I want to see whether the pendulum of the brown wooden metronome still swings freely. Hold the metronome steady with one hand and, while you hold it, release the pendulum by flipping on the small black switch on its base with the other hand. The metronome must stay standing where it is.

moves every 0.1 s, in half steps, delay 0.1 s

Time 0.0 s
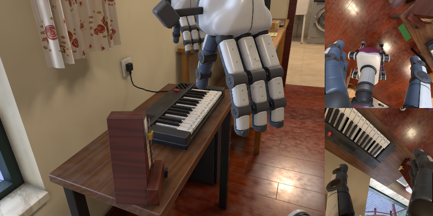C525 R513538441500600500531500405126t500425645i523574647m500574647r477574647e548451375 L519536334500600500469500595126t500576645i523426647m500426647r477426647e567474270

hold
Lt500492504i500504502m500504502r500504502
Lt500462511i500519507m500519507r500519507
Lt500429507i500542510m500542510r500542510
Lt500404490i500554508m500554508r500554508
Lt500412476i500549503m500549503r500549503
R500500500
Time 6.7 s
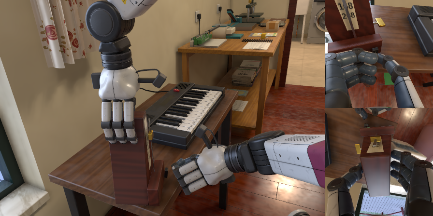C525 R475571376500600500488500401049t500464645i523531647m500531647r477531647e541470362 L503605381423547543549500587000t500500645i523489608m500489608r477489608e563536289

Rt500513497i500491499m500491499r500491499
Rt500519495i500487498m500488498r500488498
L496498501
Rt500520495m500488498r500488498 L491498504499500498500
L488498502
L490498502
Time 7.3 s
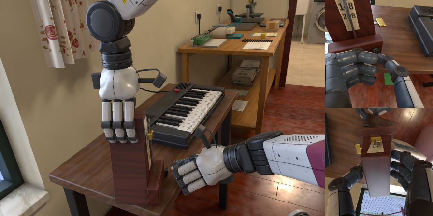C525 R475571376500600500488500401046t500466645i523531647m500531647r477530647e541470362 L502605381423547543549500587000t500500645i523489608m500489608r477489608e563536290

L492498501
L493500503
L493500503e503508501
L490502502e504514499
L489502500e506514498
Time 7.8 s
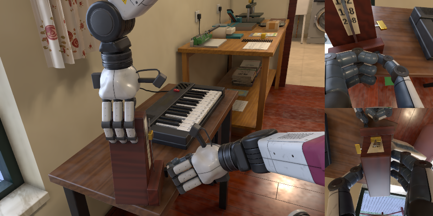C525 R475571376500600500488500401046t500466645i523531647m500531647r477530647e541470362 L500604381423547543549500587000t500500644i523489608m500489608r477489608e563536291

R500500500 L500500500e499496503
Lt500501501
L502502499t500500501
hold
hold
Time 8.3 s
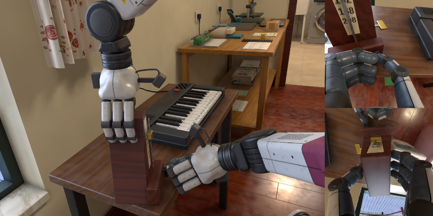C525 R475571376500600500488500401046t500466645i523530647m500530647r477530647e541470362 L499604381423547543549500587000t500500645i523489608m500489608r477489608e563536291

hold
L512500498
L525498492
L543492483
L554486475
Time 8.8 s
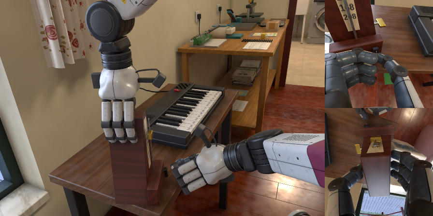C525 R475571376500600500488500401046t500466645i523530647m500530647r477530647e541470362 L503604380423547543549500587000t500500646i523489608m500489608r477489608e563536289

L556478467
L550476463
L535480469
L522488479
L509494490
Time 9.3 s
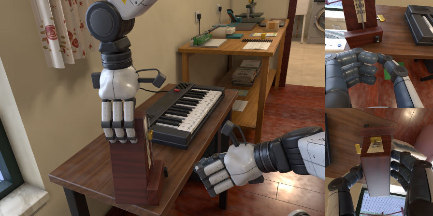C525 R475571376500600500488500401046t500466645i523530647m500530647r477530647e541470362 L516599372423547543549500587000t500500646i523489608m500489608r477489608e563532278

hold
hold
hold
Rt500510498i500494499m500494499r500494499 L507494497
Rt500501500i500499500m500499500r500499500 L516488492
Rt500499500i500502500m500502500r500502500 L525480486
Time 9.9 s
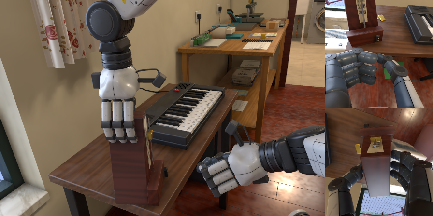C525 R475571376500600500488500401047t500466645i523530647m500530647r477530647e541470362 L517597371423547543549500587000t500500646i523489608m500489608r477489608e562531276

R500498500i500501500m500501500r500501500 L530476482
Rt500499500i500502500m500502500r500502500 L533472481
R500496500i500501500m500501500r500501500 L532472483
R500484500t500491500i500510500m500510500r500510500 L530474484
R500468500t500495500i500505500m500505500r500505500 L525478486
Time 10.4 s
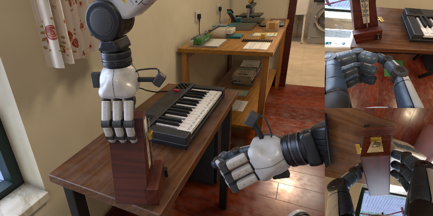C525 R475571376500600500488500401051t500463645i523533647m500533647r477533647e541470362 L526591366423547543549500587000t500500646i523489608m500489608r477489608e562527271

R502442499t500489500i500512500m500512500r500512500 L517484489
R504420500t500497500i500504500m500504500r500504500 L510492494
R508408499t500490500i500511500m500511500r500511500e531450507 L506496498
R512408498t500491500i500510500m500510500r500510500e530442521
R514418499e530450516
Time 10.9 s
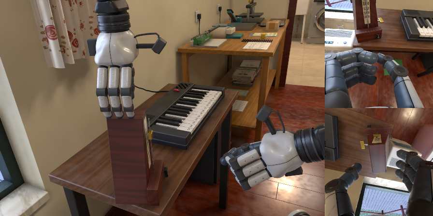C525 R476552376500600500488500401074t500453645i523545647m500545647r477545647e546461362 L529587364423547543549500587000t500500646i523489608m500489608r477489608e562525268

R516430498e530462505
R514452499
R510470498
R506488500
hold
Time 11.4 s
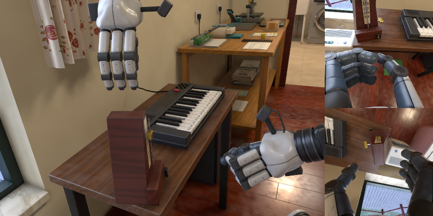C525 R480538375500600500488500401087t500447645i523552647m500552647r477552647e553452364 L529588364423547543549500587000t500500646i523489608m500489608r477489608e563525268

hold
hold
hold
hold
hold
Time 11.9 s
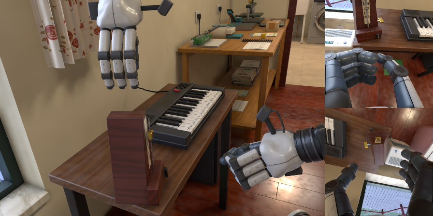C525 R480538375500600500488500401087t500447645i523552647m500552647r477552647e554452364 L529588364423547543549500587000t500500646i523489608m500489608r477489608e563525268

hold
hold
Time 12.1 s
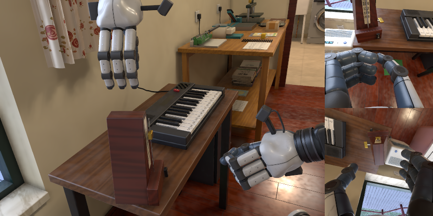C525 R480538375500600500488500401087t500447645i523552647m500552647r477552647e554452364 L529587364423547543549500587000t500500646i523489608m500489608r477489608e563525268

hold
hold
hold
hold
hold
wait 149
done
